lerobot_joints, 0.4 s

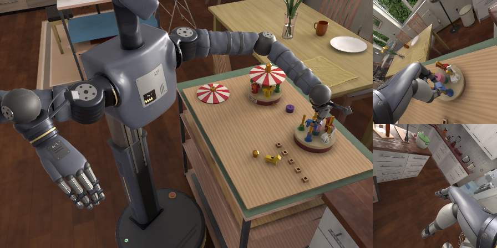R joints 67 124 -36 132 112 -71 20, 304 -408 1329, 0 0 -100, 100 0 0, 96, tips 15 -12 123, 21 106 124, 4 106 125, -13 107 122, -28 104 102. L joints 78 53 -91 76 52 -96 110, 568 479 1040, -9 1 -100, -6 -100 0, 5, tips 16 -31 124, 16 -59 125, 7 -45 63, -10 -43 56, -22 -42 51. Torso joints 847. Base. Camera 796 -569 1903, -51 54 -67, 76 65 -5
{"right_j1.pos": 67.2, "right_j2.pos": 123.9, "right_j3.pos": -35.6, "right_j4.pos": 132.3, "right_j5.pos": 111.9, "right_j6.pos": -70.7, "right_j7.pos": 19.7, "right_grip.pos": 100, "right_thumb_x.pos": 14.9, "right_thumb_y.pos": -12.0, "right_thumb_z.pos": 123.1, "right_index_x.pos": 21.1, "right_index_y.pos": 105.6, "right_index_z.pos": 124.2, "right_middle_x.pos": 3.9, "right_middle_y.pos": 106.3, "right_middle_z.pos": 125.3, "right_ring_x.pos": -12.6, "right_ring_y.pos": 106.7, "right_ring_z.pos": 121.6, "right_little_x.pos": -28.2, "right_little_y.pos": 104.4, "right_little_z.pos": 102.2, "left_j1.pos": 77.8, "left_j2.pos": 53.1, "left_j3.pos": -90.8, "left_j4.pos": 76.1, "left_j5.pos": 52.5, "left_j6.pos": -96.3, "left_j7.pos": 110.1, "left_grip.pos": 6, "left_thumb_x.pos": 15.8, "left_thumb_y.pos": -31.4, "left_thumb_z.pos": 123.9, "left_index_x.pos": 16.0, "left_index_y.pos": -58.5, "left_index_z.pos": 125.2, "left_middle_x.pos": 6.6, "left_middle_y.pos": -44.9, "left_middle_z.pos": 62.5, "left_ring_x.pos": -10.4, "left_ring_y.pos": -43.0, "left_ring_z.pos": 56.0, "left_little_x.pos": -22.0, "left_little_y.pos": -41.7, "left_little_z.pos": 51.0, "t1.pos": 846.6, "forward.pos": 0.0, "left.pos": 0.0, "turn_left.pos": 0.0}

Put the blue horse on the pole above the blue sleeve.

{"right_j1.pos": 67.2, "right_j2.pos": 123.9, "right_j3.pos": -35.7, "right_j4.pos": 132.3, "right_j5.pos": 111.8, "right_j6.pos": -70.7, "right_j7.pos": 19.7, "right_grip.pos": 100, "right_thumb_x.pos": 14.9, "right_thumb_y.pos": -12.0, "right_thumb_z.pos": 123.1, "right_index_x.pos": 21.1, "right_index_y.pos": 105.6, "right_index_z.pos": 124.3, "right_middle_x.pos": 3.9, "right_middle_y.pos": 106.3, "right_middle_z.pos": 125.3, "right_ring_x.pos": -12.6, "right_ring_y.pos": 106.7, "right_ring_z.pos": 121.6, "right_little_x.pos": -28.2, "right_little_y.pos": 104.3, "right_little_z.pos": 102.2, "left_j1.pos": 77.0, "left_j2.pos": 52.6, "left_j3.pos": -90.8, "left_j4.pos": 75.4, "left_j5.pos": 52.2, "left_j6.pos": -95.6, "left_j7.pos": 110.3, "left_grip.pos": 0, "left_thumb_x.pos": 17.2, "left_thumb_y.pos": -42.5, "left_thumb_z.pos": 120.8, "left_index_x.pos": 17.7, "left_index_y.pos": -47.7, "left_index_z.pos": 121.3, "left_middle_x.pos": 6.5, "left_middle_y.pos": -44.9, "left_middle_z.pos": 62.4, "left_ring_x.pos": -10.7, "left_ring_y.pos": -42.6, "left_ring_z.pos": 55.6, "left_little_x.pos": -21.3, "left_little_y.pos": -40.8, "left_little_z.pos": 51.6, "t1.pos": 846.6, "forward.pos": 0.1, "left.pos": 0.0, "turn_left.pos": 0.0}
